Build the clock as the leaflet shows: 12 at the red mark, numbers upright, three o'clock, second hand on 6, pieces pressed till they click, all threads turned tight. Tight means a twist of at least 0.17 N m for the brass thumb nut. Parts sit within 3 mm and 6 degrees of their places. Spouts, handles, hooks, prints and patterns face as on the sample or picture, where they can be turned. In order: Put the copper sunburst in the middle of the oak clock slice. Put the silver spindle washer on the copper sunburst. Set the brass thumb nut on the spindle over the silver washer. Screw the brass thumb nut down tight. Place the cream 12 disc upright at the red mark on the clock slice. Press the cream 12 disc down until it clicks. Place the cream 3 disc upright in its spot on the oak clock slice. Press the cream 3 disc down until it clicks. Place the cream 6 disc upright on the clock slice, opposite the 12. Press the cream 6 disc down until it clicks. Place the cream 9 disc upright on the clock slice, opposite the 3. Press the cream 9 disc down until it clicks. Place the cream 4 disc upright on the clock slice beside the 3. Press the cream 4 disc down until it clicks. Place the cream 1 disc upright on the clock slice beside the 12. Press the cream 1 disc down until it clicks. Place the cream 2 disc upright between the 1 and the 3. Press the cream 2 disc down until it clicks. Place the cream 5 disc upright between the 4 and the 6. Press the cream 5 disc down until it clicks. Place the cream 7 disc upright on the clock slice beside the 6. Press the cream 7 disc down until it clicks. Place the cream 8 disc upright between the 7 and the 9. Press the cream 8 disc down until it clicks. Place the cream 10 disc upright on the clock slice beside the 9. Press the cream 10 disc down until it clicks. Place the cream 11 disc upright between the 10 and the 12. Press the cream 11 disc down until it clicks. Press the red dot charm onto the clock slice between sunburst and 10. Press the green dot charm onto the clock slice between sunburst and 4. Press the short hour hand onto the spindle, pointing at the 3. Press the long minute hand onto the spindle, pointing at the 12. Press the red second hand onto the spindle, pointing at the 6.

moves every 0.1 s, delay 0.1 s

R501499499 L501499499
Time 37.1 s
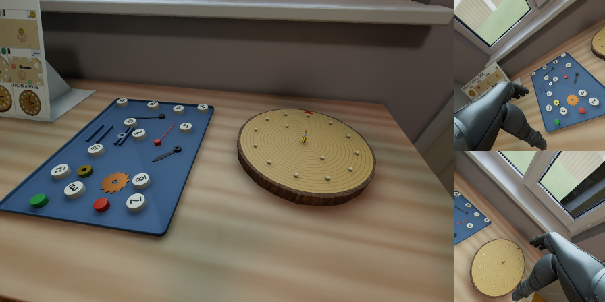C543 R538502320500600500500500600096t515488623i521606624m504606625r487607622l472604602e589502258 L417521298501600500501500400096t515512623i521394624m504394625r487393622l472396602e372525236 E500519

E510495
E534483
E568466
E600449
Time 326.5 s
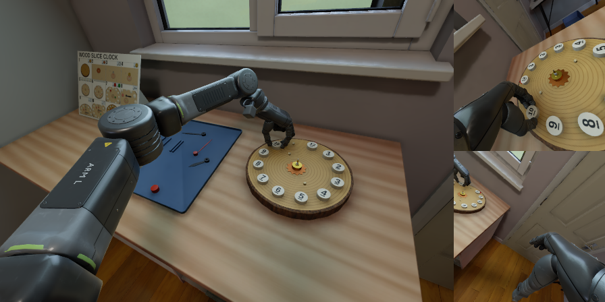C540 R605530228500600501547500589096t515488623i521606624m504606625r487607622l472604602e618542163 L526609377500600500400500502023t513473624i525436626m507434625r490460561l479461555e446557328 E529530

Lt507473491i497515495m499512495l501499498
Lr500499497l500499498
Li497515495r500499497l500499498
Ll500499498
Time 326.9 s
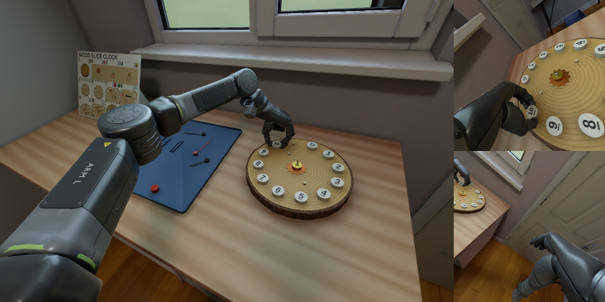C540 R605530228500600501547500589096t515488623i521606624m504606625r487607622l472604602e618542163 L526609378500600500400500502022t514473624i525436626m506435625r490459559l479460553e446557328 E529530

hold
Lm500511496r500499499l500499499
hold
hold
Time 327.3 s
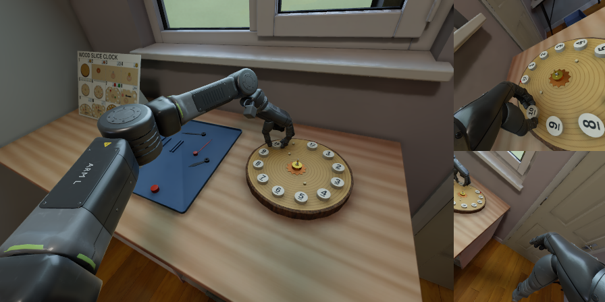C540 R605530228500600501547500589096t515488623i521606624m504606625r487607622l472604602e618542163 L526609378500600500400500502022t515473624i525436626m506435625r490458557l478458551e446557328 E529530

L498500499500498499500t505481494i497512496m499507497r500499499l500500499
L498500499500497499500
L498500499500495500500t505479494i497513496
L499500499500493500500t505477493i498515495m500509497
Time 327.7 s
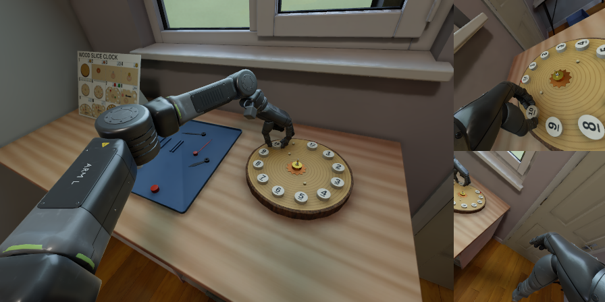C540 R605530228500600501547500589096t515488623i521606624m504606625r487607622l472604602e618542163 L526609377501600500400501498023t515473624i524436626m506435625r490457556l478458550e444557328 E529530

L499500499500494500500t505474491i498516494m500510496
L499500499500496500500t506473491m500511496
Li497516494
hold
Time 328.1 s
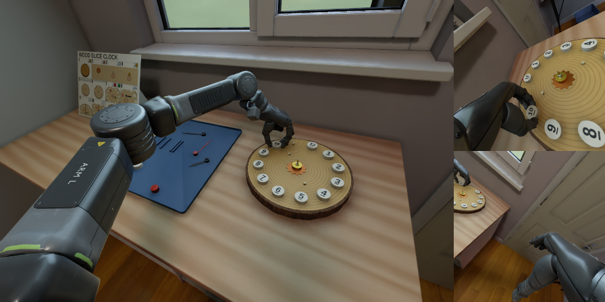C540 R605530228500600501547500589096t515488623i521606624m504606625r487607622l472604602e618542163 L526609377501600500400501492022t514473624i525437625m506435625r490457556l478458550e442557328 E529530

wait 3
L498499499t503486497i498508498m500505499
Lt499500500i500501500m500501500
L498498500t500501500i500499500m500499500
Lt500501500i500499500m500499500
L499498500t501502500i500498500m500498500
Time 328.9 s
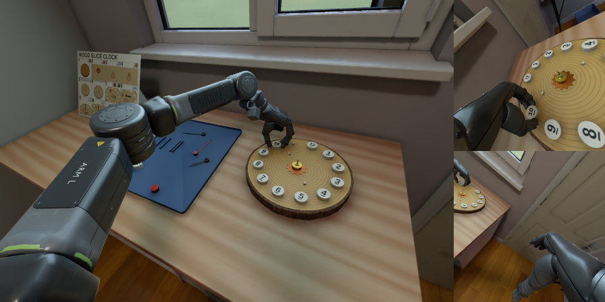C540 R605530228500600501547500589096t515488623i521606624m504606625r487607622l472604602e618542163 L526608377500600500400500492027t514475625i525434626m506433625r490457556l478458550e442557328 E529530

Lt501503500i500498500m500498500
Lt501506499i499491499m500492499r500500503l501501503
Lt501504500i499493500m500494500r500501503l500501503
Li499495500m500497500r500502507l501502506
Lr500501504l500501503
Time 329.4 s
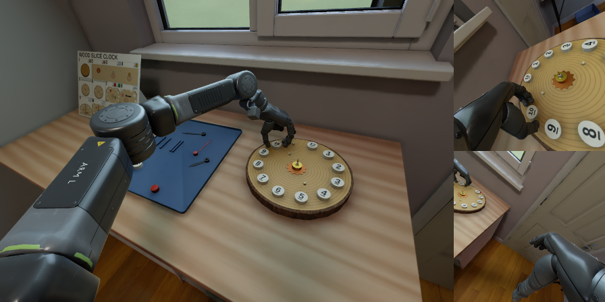C540 R605530228500600501547500589096t515488623i521606624m504606625r487607622l472604602e618542163 L526608377500600500400500492039t515480624i524427626m506426625r490458558l478459553e442556328 E529530

L499498499r500501503
L499496499t500499500r500500502l500500502
L497491499500499500500
L494484500500497500500r500500502
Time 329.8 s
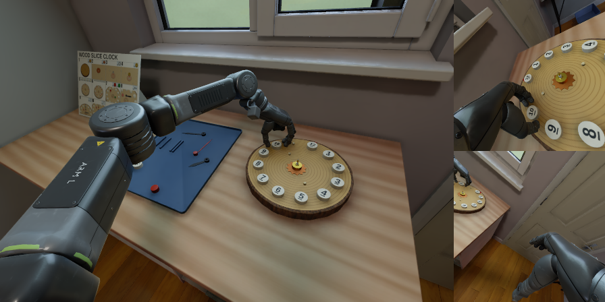C540 R605530228500600501547500589096t515488623i521606624m504606625r487607622l472604602e618542163 L526607377500600500400500491038t515480625i524426626m506427625r490459563l478460557e442556328 E529530

L483480500500490500500r500500502l500500502
L467481499500480500500e459479494
L451484498500470500500r500500502
L440488497500463500500l501500501
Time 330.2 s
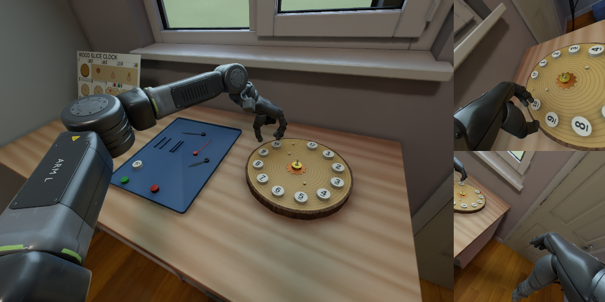C540 R605530228500600500547500589096t515488623i521606624m504606625r487607622l472604602e618542163 L517601377500600500404500472038t515480625i524426626m506427625r490459565l478460559e433551327 E529530

L436492496500460500500
L436494496500459500500
L436495497499458500500
L437497498499459500500e462499479
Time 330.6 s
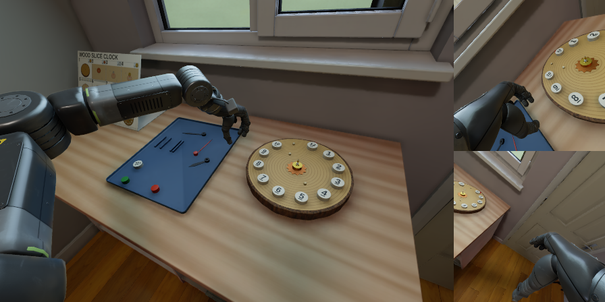C540 R605530228500600501547500589096t515488623i521606624m504606625r487607622l472604602e618542163 L491598376500600501434501425038t515480625i524426626m506427625r490459566l479461560e410544319 E529530

L435498498500458500500e466501477
L435499497500458500500e471504480
L434501497499458501500e475507482
L434501498499458501500e480508484
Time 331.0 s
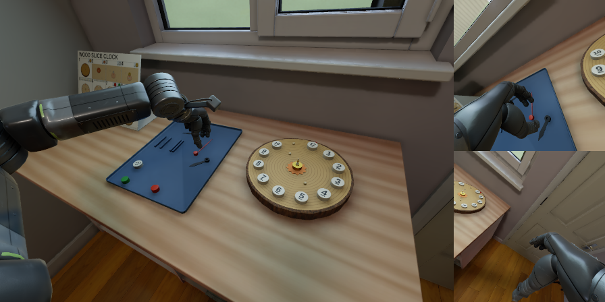C540 R605530228500600500547500589096t515488623i521606624m504606625r487607622l472604602e618542163 L465597375501600501487501401038t515480625i524426626m506427625r490459566l479461560e395544309 E529530

L435503498500458501500e483508486
L436505498499458501500e486509489
L435507498499458501500e489508490
L434510497499458501500e491507491
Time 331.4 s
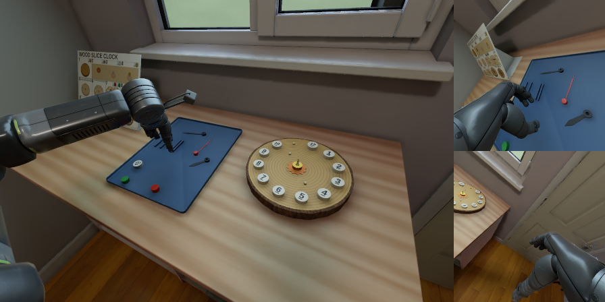C540 R605530228500600501547499589096t515488623i521606624m504606625r487607622l472604602e618542163 L438599374501600501545500410038t515480625i524426626m506427625r490459566l479461560e387548303 E529530

L440512497499461501500
L446515498499465501500
L458518499499473501500
L474519499500483501500
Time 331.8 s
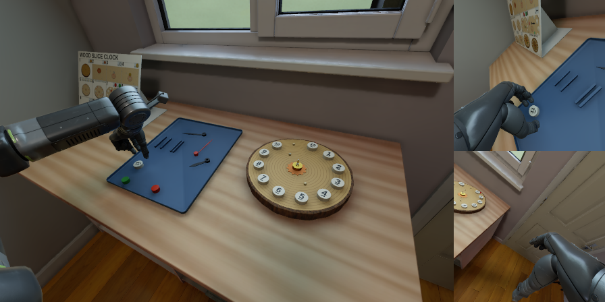C540 R606530228500600501547499589096t515488623i521606624m504606625r487607622l472604602e618542163 L415605373500600500583500445038t515480625i524426626m506427625r490459566l479461560e383552300 E529530

L488515499500492501500
L496509499500497500500
L499504500
hold
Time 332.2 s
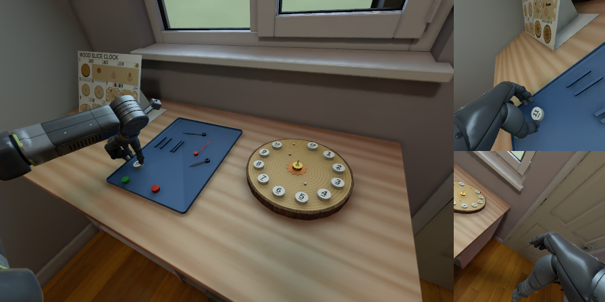C540 R606530228500600501547499589096t515488623i521606624m504606625r487607622l472604602e618542163 L410611372500600500589500454038t515480625i524426626m506427625r490459566l479461560e383553299 E529530

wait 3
L501499499
L502499499
hold
hold
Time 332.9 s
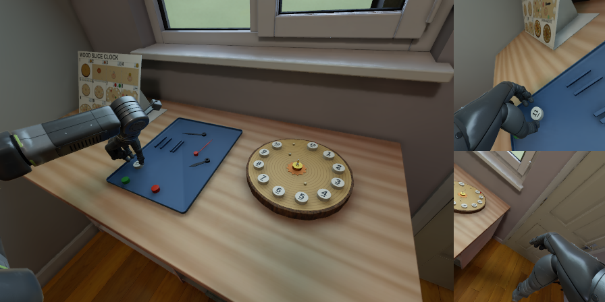C540 R606530228500600501547499589096t515488623i521606624m504606625r487607622l472604602e618542163 L410611372500600500589500454038t515480625i524426626m506427625r490459566l479461560e383553300 E529530

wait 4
L500500500
L500503501499500500500
L500507501
L500509500t500497500i500504500m500503500
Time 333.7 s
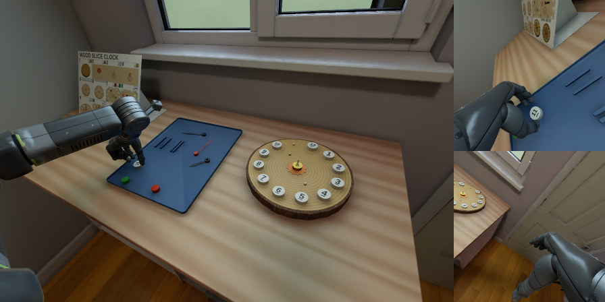C540 R606530228500600501547499589096t515488623i521606624m504606625r487607622l472604602e618542163 L410613373500600499589500454038t515480625i524426626m506427625r490459566l479461560e384553300 E529530

L500508500t500494500i500507500m500505500
L500505500
Lt500495500i500507500m500505500
Lt500495500i500507500m500505500
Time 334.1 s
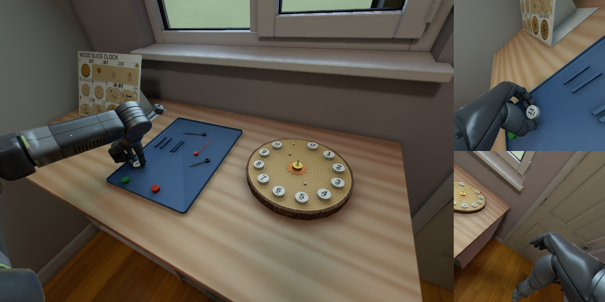C540 R606530228500600501547499589096t515488623i521606624m504606625r487607622l472604602e618542163 L410615373500600499589500454027t515475625i524433626m506432625r490459566l479461560e384554300 E529530

L500499499t500500499i500502500m500505500
Lt500495498i499503498m500501499r500500499
Lt501489497i499504498m500502498r500500497l500500498
Lt501484496i499506498m500503498
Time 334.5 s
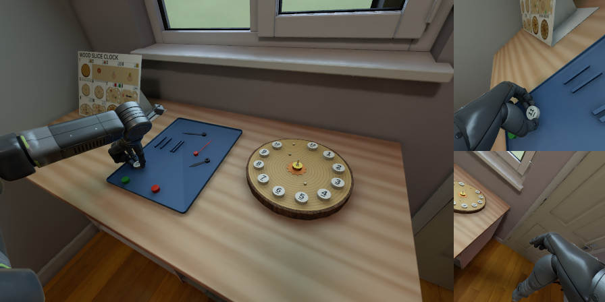C540 R606530228500600501547499589096t515488623i521606624m504606625r487607622l472604602e618542163 L410615373500600499589500454025t515474624i524435625m506434625r490459565l479460559e384554300 E529530

Lm500505498r500500497l501500497
Lt501487497i499507498r500500497
Lt502488497l501500498
L500498500r500500497l500500498
L500496500
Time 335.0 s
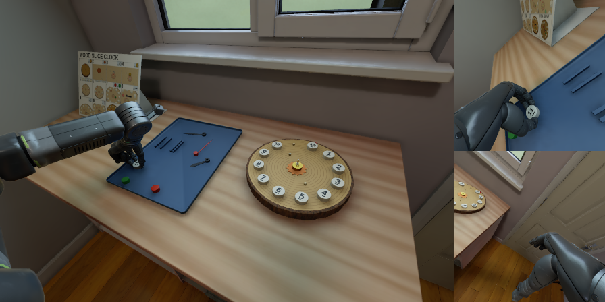C540 R606530228500600501547499589096t515488623i521606624m504606625r487607622l472604602e618542163 L410615373500600499589500454024t515473624i524435625m506433625r491460561l479460555e384554300 E529530

L501491499r499500497l500500498
L502483499
L511476500500505500500r500499497l500499498
L526473501500514500500
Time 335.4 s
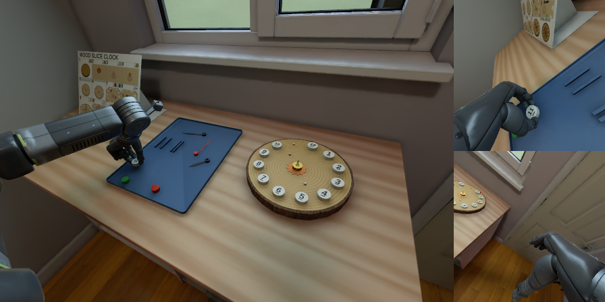C540 R606530228500600501547499589096t515488623i521606624m504606625r487607622l472604602e618542163 L411611373500600499589500454024t515473624i524435625m506433625r490460559l479460554e384553300 E529530

L543475501500522500500e507490507
L556478502500528500500r499499499l500499498e511487511
L562483502500532500500e515487513
L564489502500533500500e517488512
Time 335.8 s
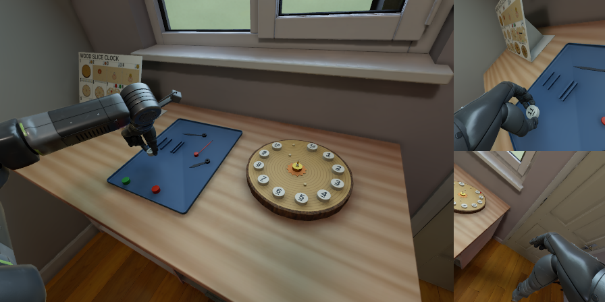C540 R606531228500600501547499589096t515488623i521606624m504606625r487607622l472604602e618543163 L430602374499600499569500427024t515473624i524435625m506433625r490458557l478459552e387550303 E529530

L565491502500534499500r500498499e518489514
L565492502500534499500e520490515
L566492502500534499500e523490516
L566494502500534499500e526488516
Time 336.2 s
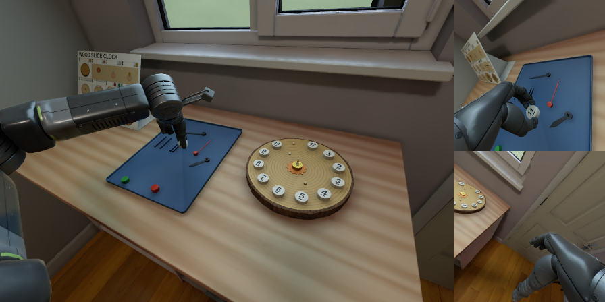C540 R605530228500600500547500589096t515488623i521606624m504606625r487607622l472604602e618542163 L456598375499600499527500404024t515473624i524435625m506433625r490457556l478459551e394544309 E529530

L565497502500534499500
L564497503501533499500
L565498502500534499500
L566499502500534499500
